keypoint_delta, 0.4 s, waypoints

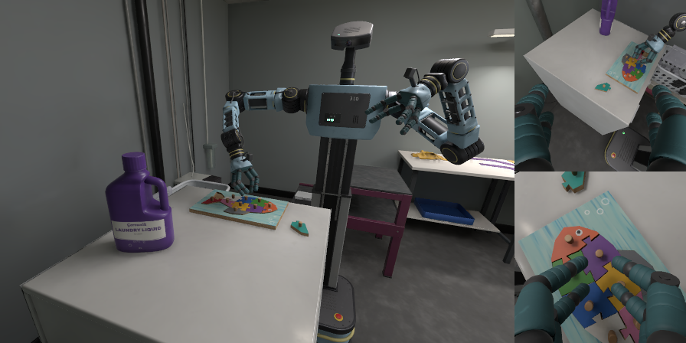R -25 381 876, 34 84 -42, -78 0 -62, 26, tips 19 -21 131, 19 21 131, -19 21 131, -19 -21 131. L 384 82 729, -76 64 -12, -23 -10 97, 112, tips 19 66 131, 19 -66 131, -19 -66 131, -19 66 131. Base. Camera 464, 1 33 95, 100 -2 0

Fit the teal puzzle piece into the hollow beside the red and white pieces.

R623502373533491550557491518t500500500i500499500m500500500r500500500 L500500500501500499501500499 B500500500
